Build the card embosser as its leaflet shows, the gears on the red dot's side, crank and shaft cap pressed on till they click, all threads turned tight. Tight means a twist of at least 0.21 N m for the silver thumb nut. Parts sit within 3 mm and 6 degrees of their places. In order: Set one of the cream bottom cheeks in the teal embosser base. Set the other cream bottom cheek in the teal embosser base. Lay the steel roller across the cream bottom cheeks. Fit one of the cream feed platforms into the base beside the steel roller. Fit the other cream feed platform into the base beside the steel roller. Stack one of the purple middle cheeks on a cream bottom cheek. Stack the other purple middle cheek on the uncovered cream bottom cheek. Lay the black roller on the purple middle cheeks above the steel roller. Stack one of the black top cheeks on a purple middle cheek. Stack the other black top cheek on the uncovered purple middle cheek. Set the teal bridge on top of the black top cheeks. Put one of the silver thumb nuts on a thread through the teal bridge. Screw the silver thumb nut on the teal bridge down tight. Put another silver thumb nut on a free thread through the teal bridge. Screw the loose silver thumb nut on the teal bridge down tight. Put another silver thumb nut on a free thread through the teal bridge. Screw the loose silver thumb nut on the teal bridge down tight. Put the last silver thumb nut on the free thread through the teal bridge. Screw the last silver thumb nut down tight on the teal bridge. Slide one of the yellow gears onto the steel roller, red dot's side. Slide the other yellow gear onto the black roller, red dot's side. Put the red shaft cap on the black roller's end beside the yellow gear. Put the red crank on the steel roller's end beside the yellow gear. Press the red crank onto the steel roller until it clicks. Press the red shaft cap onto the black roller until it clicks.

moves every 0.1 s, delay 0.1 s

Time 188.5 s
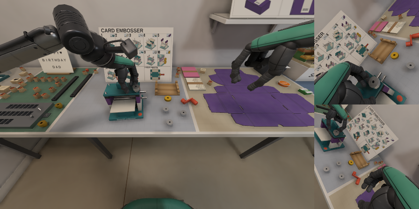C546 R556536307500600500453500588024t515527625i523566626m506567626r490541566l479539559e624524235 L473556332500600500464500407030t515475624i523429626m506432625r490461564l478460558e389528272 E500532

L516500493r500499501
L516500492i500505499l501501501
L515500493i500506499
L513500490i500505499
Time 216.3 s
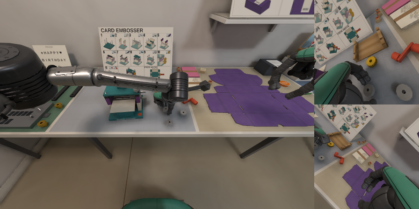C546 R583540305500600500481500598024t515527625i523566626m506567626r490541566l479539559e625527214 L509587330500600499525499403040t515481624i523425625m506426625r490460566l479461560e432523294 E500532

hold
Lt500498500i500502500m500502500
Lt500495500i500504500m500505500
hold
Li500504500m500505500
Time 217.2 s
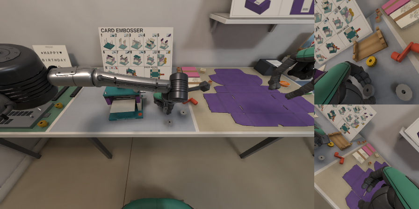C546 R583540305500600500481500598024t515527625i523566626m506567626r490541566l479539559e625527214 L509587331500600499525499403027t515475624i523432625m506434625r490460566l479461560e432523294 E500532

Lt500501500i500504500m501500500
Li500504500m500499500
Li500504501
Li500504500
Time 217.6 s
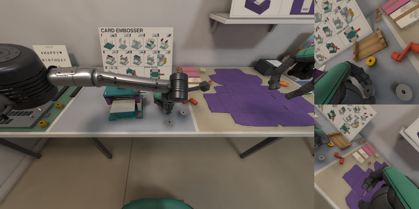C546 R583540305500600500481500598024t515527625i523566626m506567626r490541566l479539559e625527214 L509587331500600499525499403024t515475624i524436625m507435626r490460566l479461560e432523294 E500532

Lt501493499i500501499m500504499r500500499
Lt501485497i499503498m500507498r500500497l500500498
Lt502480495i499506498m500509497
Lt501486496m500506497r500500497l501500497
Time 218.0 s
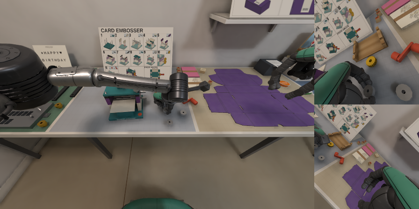C546 R583540305500600500481500598024t515527625i523566626m506567626r490541566l479539559e625527214 L509587331500600499525499403021t515473624i524437625m506437625r490460565l479461559e432523294 E500532

Lt501490498i499506498m500505498r500500497l501499497
Lr500500497
Lr500500497l500500498
L500497500r500500497l500500498
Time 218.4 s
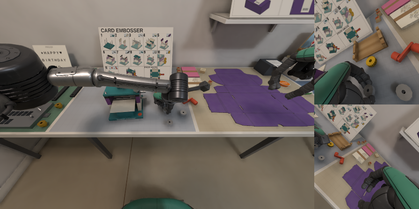C546 R583540305500600500481500598024t515527625i523566626m506567626r490541566l479539559e625527214 L509588331500600499525499403021t515473624i524437625m506437625r490460562l479460555e432523294 E500532

L500487500e501490499
L499474500500499501500t501489497r500499497l500499498
L496460501500498500500
L492453501500497500500
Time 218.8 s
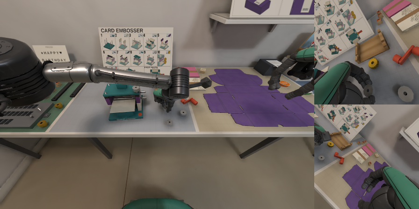C546 R583540305500600500481500598024t515527625i523566626m506567626r490541566l479539559e625527214 L509583331500600499525499403021t515473624i524437625m506437625r491460559l479460553e432520293 E500532

L486450502501496500500r499499499l500499499e487477493
L480452502501495500500e485478492
L472455501500494500500r499499499l500499499e478481490
L466461500500493500500r500498499e475485489
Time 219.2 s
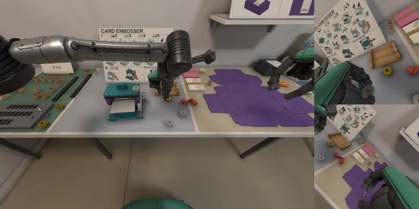C546 R583541305500600500481500598024t515527625i523566626m506567626r490541566l479539559e625527214 L504563332500600501531500405021t515472624i524437625m506437625r490459557l478459552e427512291 E500532

L459468499500493500500t501487497i499507498m499506498e469487486
L454477498500493500500t501485496i499508498m499507497
L450486498500493500500
L449494498500492501500t501483495i499510497m500508497
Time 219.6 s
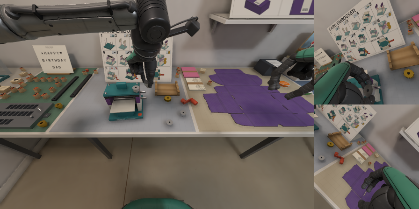C546 R583541305500600500481500598024t515527625i523566626m506567626r490541566l479539559e625527214 L488550331501600501540500408020t515472624i524437625m506437625r490457556l478458551e414507285 E500532

L448501497499492501500t501486497i499508498m500507498
L448505497499493501500t501484496i498509498e464507478
L449508497499493501500t501486497i498508498e466507475
L453509497500493500500t501484495i498509497m500508497e470508476
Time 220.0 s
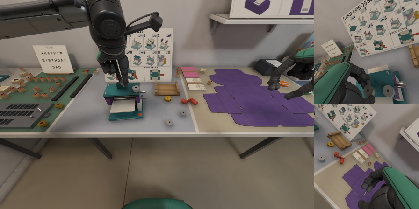C546 R583541305500600500481500598024t515527625i523566626m506567626r490541566l479539559e625527214 L466549331500600500549500413020t515472624i524437625m506437625r490457556l478458551e399510277 E500532

L461509497500494500500t501483495
L471507498500496501500t501488497i499507498m500505498
L484503499499498501500
hold
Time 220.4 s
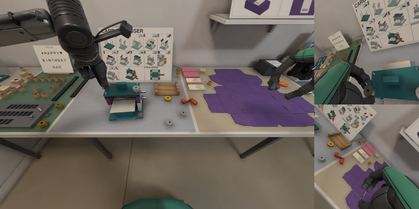C546 R583541305500600500481500598024t515527625i523566626m506567626r490541566l479539559e626527214 L450553330500600501556500417020t515472624i523438625m506438625r490457556l478458551e388513269 E500532

hold
hold
hold
L500500500
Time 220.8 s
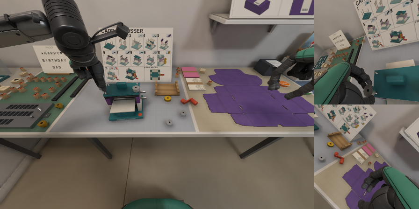C546 R583541305500600500481500598024t515527625i523566626m506567626r490541566l479539559e625527214 L448553330500600500557500418020t515472624i523437626m506437625r490457556l478458551e388514268 E500532

L500502500
L500504500
L500504500
L501504501501500500500
L501504500
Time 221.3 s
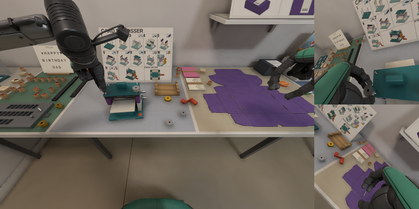C546 R583541305500600500481500598024t515527625i523566626m506567626r490541566l479539559e625527214 L448554330500600500557500418020t515472624i523437626m506437625r490457556l478458551e388514268 E500532

L500504500
L499504500
L500504500
Lt501487497m500506498
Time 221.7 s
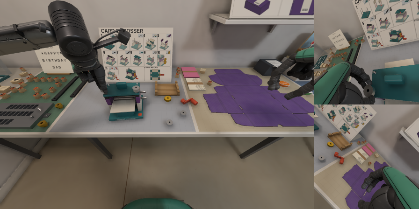C546 R583541305500600500481500598024t515527625i523566626m506567626r490541566l479539559e625527214 L448556330500600501557500418020t515473624i523437626m506437625r490457556l478458551e387515268 E500532

hold
Lt502485496i499508497
Lt502483495i499509497m500507497
L500501500500502500500t502482495
L500501500500509500500
L500500500500516500500
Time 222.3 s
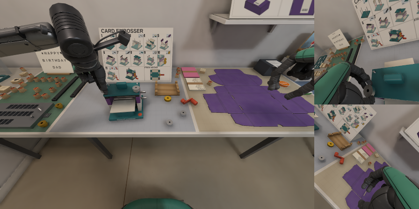C546 R583541305500600500481500598024t515527625i523566626m506567626r490541566l479539559e625527214 L448556330500600501557501418020t514473624i524438625m506438625r490457556l478458551e387515268 E500532

L500500500500520500500
L500501500500521500500
L501501500500521500500t502484496e489502485
L501500500500519500500t502483495
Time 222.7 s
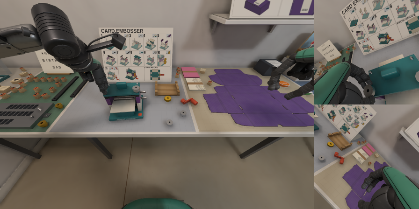C546 R583541305500600500481500598024t515527625i523566626m506567626r490541566l479539559e625527214 L448556330500600501533501406020t515473624i524438625m506438625r490457556l478458551e383517263 E500532

L500500500500513500500
hold
Lt501488497i499507498m500504499
hold
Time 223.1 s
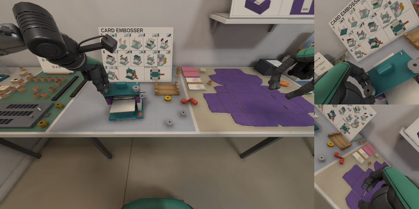C546 R583540305500600500481500598024t515527625i523566626m506567626r490541566l479539559e626527214 L449556330499600500515501401020t515473624i524438625m506438625r490457556l478458551e380517259 E500532

Lt501491498i499505499
Lt500497499i500502499m500501499
Lt500501500i500499500m500500499
Lt500501500i500499500m500499500
Lt500501500i500498500m500498500
Lt500502500i500497500m500497500
Lt500503500m500497500
hold
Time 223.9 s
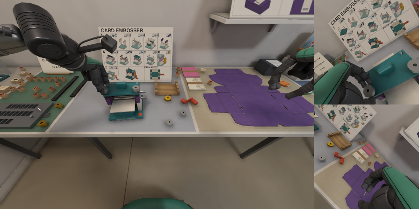C546 R583540305500600500481500598024t515527625i523566626m506567626r490541566l479539559e625527214 L449556330499600500515501401026t515476624i524435625m506435625r490457556l478458551e380517259 E500532

Lt500499500i500498500m500498500r500502504l501502502
L500500500m500498500r500501503l501503503
L498500500r500502507l500502505
L489499497
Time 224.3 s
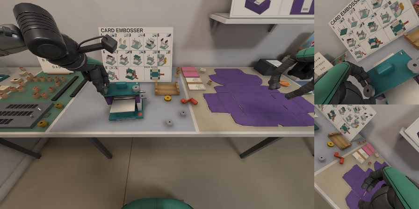C546 R583540305500600500481500598024t515527625i523566626m506567626r490541566l479539559e625527214 L449556330499600500515501401029t515476624i524432625m506432625r490459559l479461554e380518259 E500532

L480499493t500499500r500500504l500500503
L485499489r500500502
L497500489r500500502l501500502
L508500495499500500500
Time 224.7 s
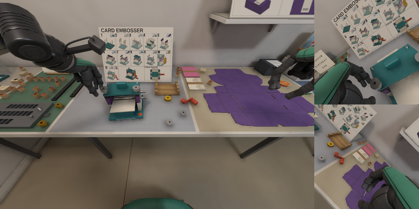C546 R583540305500600500481500598024t515527625i523566626m506567626r490541566l479539559e626527214 L443556327500600501515501401028t515475624i524432626m506432625r490459564l478461557e377519254 E500532

L512500502i499501500l500500502
L516500504i500503499r500500501
L517499502i500505499l500500501
L517499501i500506499
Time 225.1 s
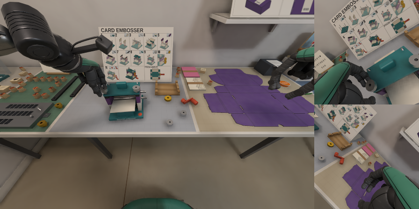C546 R583540305500600500481500598024t515527625i523566626m506567626r490541566l479539559e626527214 L448556327500600500516500401030t515475624i524427626m506432625r490460566l478461559e379518257 E500532

L516499501i500507499
L516499498m500504499
L514499497i500501500m500506499
L506500507i500498500m500507498
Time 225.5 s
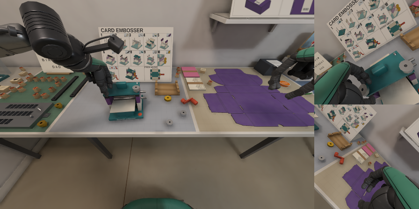C546 R583540305500600500481500598024t515527625i523566626m506567626r490541566l479539559e626527214 L453556327500600500516500401030t515475624i524434625m506426626r490460566l478461559e382517261 E500532

L496500518m500508498e503497504
L490500515
L489499505m500499500
L488500498
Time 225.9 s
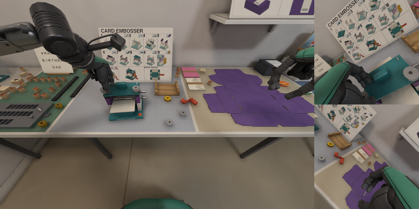C546 R583541305500600500481500598024t515527625i523566626m506567626r490541566l479539559e625527214 L452556332500600499515499401027t515475625i524432625m506434625r490460566l478461560e383517263 E500532

L487499496m500498501
L484500498
L483500500t495497499
L485500495t494495499
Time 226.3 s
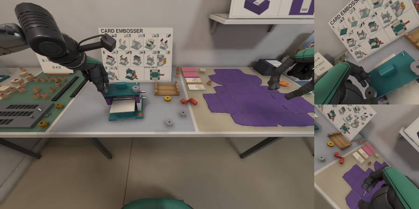C546 R583541305500600500481500598024t515527625i523566626m506567626r490541566l479539559e625527214 L447556332500600500515500401033t518480625i524432625m506432625r490460566l478461560e380518260 E500532

L488500489t495493499
L496499485t499497499
L503499486t501500500
L508499494t502501500
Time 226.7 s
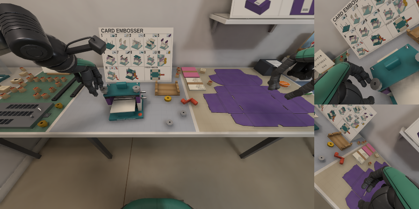C546 R583541305500600500481500598024t515527625i523566626m506567626r490541566l479539559e626527214 L443556327500600500515500401027t513473624i524432625m506432626r490460566l478461560e377520254 E500532

L511500502
R500500500 L515500504
L517500502i500505500
L517499501
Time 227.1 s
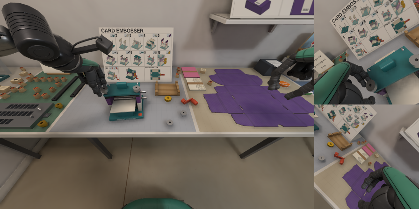C546 R583541305500600500481500598024t515527625i523566626m506567626r490541566l479539559e626527214 L447556327500600500516500401030t515474624i524428626m506432626r490460566l478461560e379519257 E500532

L517500501i500507499
L516500498i500505499e507494510
L514500497i500500499m501506498e505495507
L506500507i500498500e504497506
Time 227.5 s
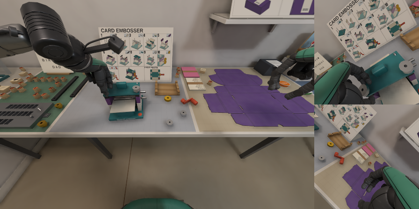C546 R583540305500600500481500598024t515527625i523566626m506567626r490541566l479539559e626527214 L453556328500600500516500401029t515474624i524434625m506427627r490460566l479461560e382517261 E500532

L496500518m500508497e504498505
L490500515m500503499e500500500
L489500505m500499500e496503495
L488500497m500498501e492504490
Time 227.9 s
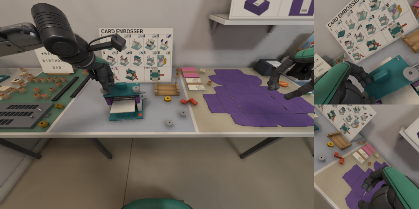C546 R583541305500600500481500598024t515527625i523566626m506567626r490541566l479539559e625527214 L452557333500600499515499401026t515474624i524432625m507434624r490460566l478461560e383517263 E500532

L486500495
L484500498
L483500500t495498500
L485500496t495496499
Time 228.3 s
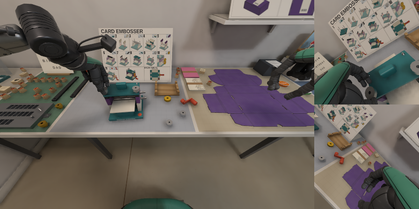C546 R583541305500600500481500598024t515527625i523566626m506567626r490541566l479539559e625527214 L447557332500600500515500401032t518479625i524432625m507432625r490460566l479461560e380518260 E500532

R500500501500501500500 L488500489t496494499
R500500500 L496500485t499497499
L503499486t501499500
L508499494t502500500
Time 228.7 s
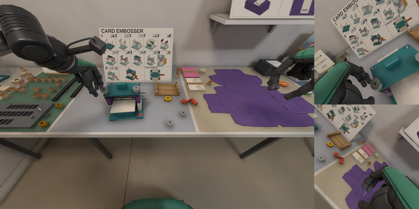C546 R583541305500600500482500598024t515527625i523566626m506567626r490541566l479539559e626527214 L443557327500600500515500401027t513474624i524432625m507432625r490460566l479461560e377520254 E500532

L511499502i500501500
L515500504
L517500502i500504499
L518499501i500506499
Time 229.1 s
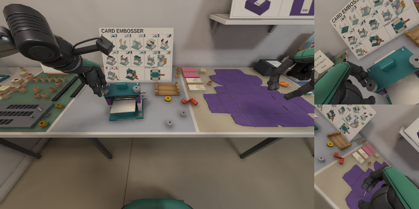C546 R583541305500600500482500598024t515527625i523566626m506567626r490541566l479539559e626527214 L447557327500600500516500401029t515474624i524428626m507432625r490460566l479461560e379519257 E500532

L517499500
L516500498i500505499
L514500497i500500501
L506500507i500498500m499507498e504496506
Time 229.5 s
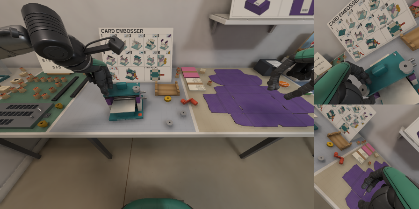C546 R583541305500600500482500598024t515527625i523566626m506567626r490541566l479539559e626527214 L453556328500600500516500401029t515474624i524434625m507427626r490460566l479461560e382518262 E500532

L496500518m499508498e503497504
L490500516i500499500m500503499
L489500505m500499500
L487500497
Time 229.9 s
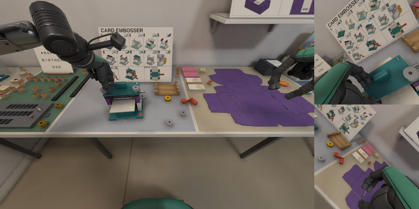C546 R583540305500600500482500598024t515527625i523566626m506567626r490541566l479539559e625527214 L452556333500600499515499401026t515474624i524432625m506434625r490459566l479461560e383516263 E500532

L486499495m500498501
L484500498t496500500
L484500500t494498500
L485500496
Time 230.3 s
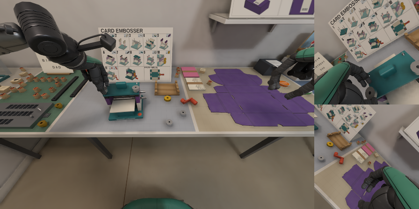C546 R583540305500600500482500598024t515527625i523566626m506567626r490541566l479539559e625527214 L447556332500600500515500401033t518479625i524432625m506432625r490460566l479461560e380518260 E500532

L488500490t495493499
L493500490t499497500
Lt501499500
Lt502501500
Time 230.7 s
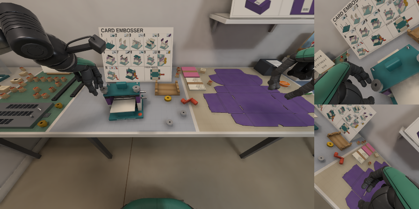C546 R583540305500600500482500598024t515527625i523566626m506567626r490541566l479539559e626527214 L443556328500600500515500401027t513474624i524432625m506432626r490460566l479461560e377519255 E500532

Lt502501500
L501500499
L502499494
L504499491
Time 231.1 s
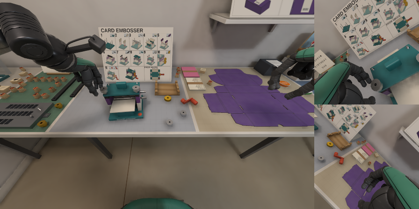C546 R583540305500600500482500598024t515527625i523566626m506567626r490541566l479539559e625527214 L443556328500600500515500401028t515475624i524432625m506432626r490460566l479461560e377519254 E500532

L508499495
L512500502
L515500504
L517500502i501505499
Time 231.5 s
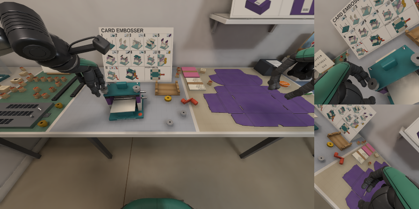C546 R583540305500600500482500598024t515527625i523566626m506567626r490541566l479539559e626527214 L446556327500600500516500401030t515475624i523428626m506432626r490460566l479461560e378519256 E500532

L517500500
L516500500i500506499e508493511
L515500498i500504499
L514500497i499500500m500506498
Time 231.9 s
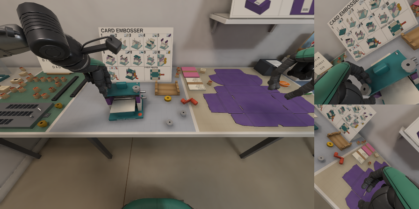C546 R583541305500600500482500598024t515527625i523566626m506567626r490541566l479539559e626527214 L452556328500600500516500401030t515475624i524433625m506427627r490460566l479461560e381518261 E500532

L506500507i500498500m500508498
L496500518m500508498
L490500515
L489500505m500499500
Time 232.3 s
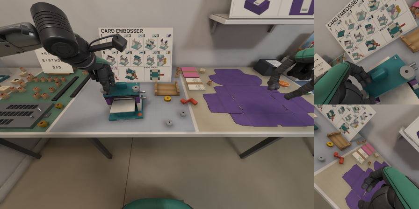C546 R583541305500600500482500598024t515527625i523566626m506567626r490541566l479539559e625527214 L453556332499600499515500401027t515475624i524432625m506434625r490459566l479461560e383517264 E500532

L488500497
L486500495
L484500498m500499500
L484500500t495498499
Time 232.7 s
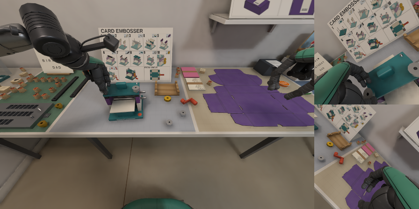C546 R583541305500600500482500598024t515527625i523566626m506567626r490541566l479539559e625527214 L448556332500600500515500401031t518478625i524432625m506432625r490460566l479461560e381518261 E500532

L485500496t495495499
L488500489t496493498
L495499485t499496499
L503499486t501500500
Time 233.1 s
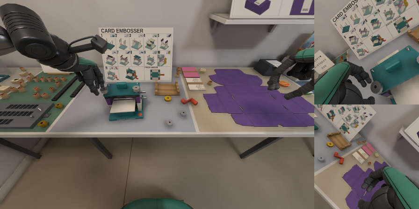C546 R583541305500600500482500598024t515527625i523566626m506567626r490541566l479539559e626527214 L443557329500600500515500401027t513474624i524432625m506432625r490460566l479461560e378520255 E500532

L508499494
L512500502
L515501504i500503500e507493512
L517500502i500505500
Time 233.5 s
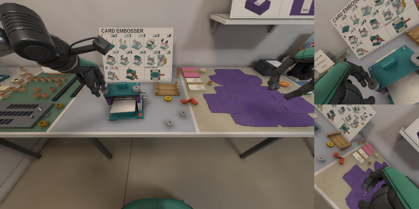C546 R583541305500600500482500598024t515527625i523566626m506567626r490541566l479539559e626527214 L446556327500600500516500401029t514474624i524428626m506432625r490460566l479461560e378519256 E500532

L517499501i500506499
L516499500i500507499
L516500498i500505499
L514500497i500500501m500506499
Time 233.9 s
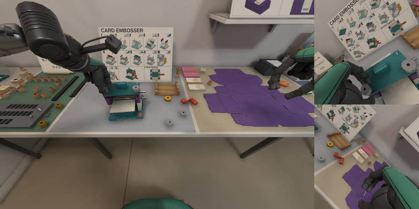C546 R583540305500600500482500598024t515527625i523566626m506567626r490541566l479539559e626527214 L452556328500600500516500401030t514474624i524434625m506427626r490460566l479461560e381517260 E500532

L506500507i500498500m500507498
L496500518m500508498
L490500515
L489500505i500499500m500500501
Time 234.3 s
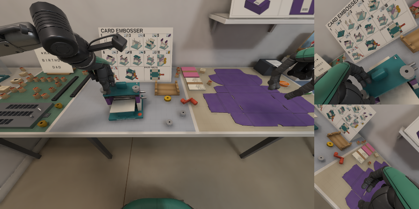C546 R583540305500600500482500598024t515527625i523566626m506567626r490541566l479539559e625527214 L453556332499600499515500401027t514475624i524433625m506434624r490459566l479461560e383517264 E500532

L488499498m500498501
L486499496t499500500
L484500498t497499500
L484500500t495497500m500499500
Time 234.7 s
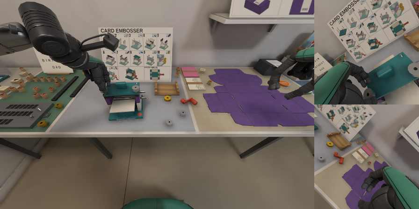C546 R583541305500600500482500598024t515527625i523566626m506567626r490541566l479539559e625527214 L449556332500600500515500401030t519477625i524432625m506433625r490460566l479461560e381518261 E500532

L485500495
L488500489t496493499
L495500485t499496499
L502499486t501499500
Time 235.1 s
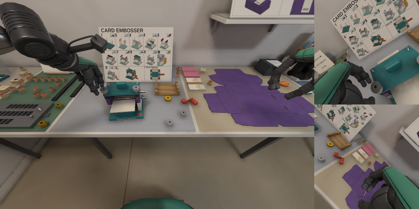C546 R583540305500600500482500598024t515527625i523566626m506567626r490541566l479539559e626527214 L443556329500600500515500401027t513474624i524432625m506432625r490460566l478461560e378519255 E500532

L508499494t502501500
L512500502e505493509
L516500504i500503500
L517499502i500505500
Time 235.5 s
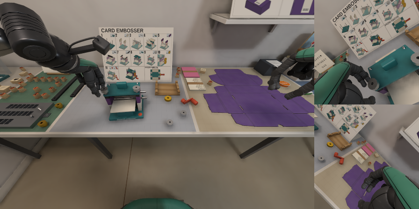C546 R583540305500600500482500598024t515527625i523566626m506567626r490541566l479539559e626527214 L445556327500600500516500401030t515474624i523428626m506432625r490460566l479461560e378519256 E500532

L517500501i500506499
L516500501i500507499
L516500498i500505499
L514500497i500501500m500506498
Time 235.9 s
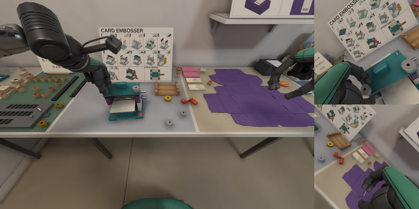C546 R583541305500600500482500598024t515527625i523566626m506567626r490541566l479539559e626527214 L452556328500600500516500401029t515474624i524434625m506427627r490460566l479461560e381517260 E500532

L506500507i500498500m500507498
L496500518m500508498
L490500515
L489500505m500499500
